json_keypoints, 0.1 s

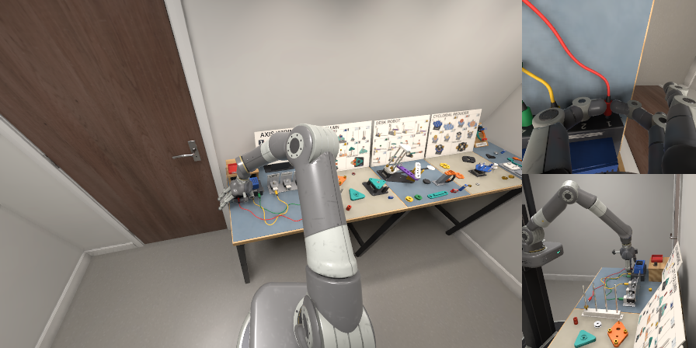R 593 285 870, -2 21 -98, -25 95 20, 5, tips 0 -16 157, 30 99 175, 0 12 160, -30 99 175. Camera 21 157 1654, 71 0 -71, 1 -100 0
{"arm": {"points": [595.3, 260.5, 987.3, 595.8, 273.2, 867.3, 589.7, 297.1, 872.5], "thumb": [0.0, -16.4, 157.5], "index": [30.3, 99.5, 174.7], "middle": [0.0, 12.1, 160.0], "ring": [-30.3, 99.4, 174.9]}}

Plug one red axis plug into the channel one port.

{"arm": {"points": [602.7, 262.2, 988.2, 602.2, 277.8, 868.8, 597.3, 296.7, 872.9], "thumb": [0.0, -1.9, 148.4], "index": [30.3, 99.1, 174.9], "middle": [0.0, -9.8, 145.9], "ring": [-30.3, 99.2, 175.0]}}
